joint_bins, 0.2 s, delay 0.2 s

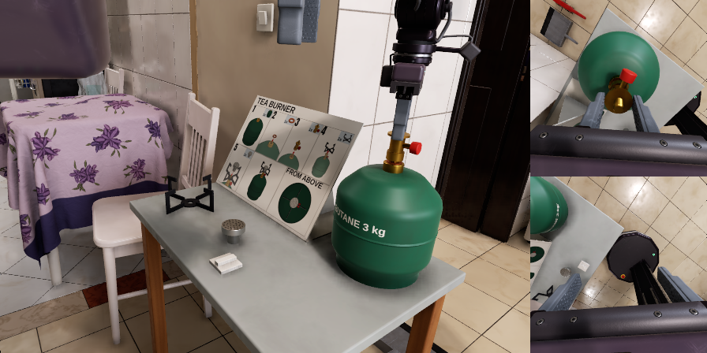R joints 151 29 -117 133 -57 42 -132, 322 -81 452, 0 0 -100, -56 -83 0, 110. L joints 104 4 -128 55 -66 32 99, 620 91 290, 0 0 -100, -70 -71 0, 39. Torso joints 788. Camera 147 -447 450, 34 87 -36, 94 -35 4

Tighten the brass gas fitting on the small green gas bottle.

128 128 128 128 128 128 128 255 127 129 132 126 124 126 40 73 127
